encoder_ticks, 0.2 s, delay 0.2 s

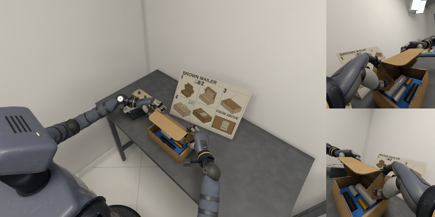R joints 20 46 -14 106 93 -34 -14, 576 -189 154, 34 69 -64, 72 25 65, 42, tips 16 18 124, 24 75 126, 6 75 125, -10 41 66, -21 40 59. L joints 44 28 -37 87 101 -41 -27, 613 20 154, 8 -76 -64, -60 48 -65, 41, tips 16 -19 125, 24 -76 126, 6 -75 126, -10 -40 66, -21 -38 59. Torso joints 673. Base. Camera 98 -386 865, 57 41 -71, 58 -82 -1
2272,2576,1887,3259,3111,1657,1887,42,16,18,124,24,75,126,6,75,125,-10,41,66,-21,40,59,2546,2372,1628,3040,3202,1581,1746,41,16,-19,125,24,-76,126,6,-75,126,-10,-40,66,-21,-38,59,673,0,0,2048

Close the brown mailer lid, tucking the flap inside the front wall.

2163,2499,1965,3272,3208,1680,1599,36,16,23,124,24,74,125,6,72,124,-10,41,66,-21,40,59,2436,2338,1708,3065,3267,1595,1500,40,15,-19,124,23,-74,126,6,-75,126,-10,-40,66,-21,-38,59,673,0,0,2048
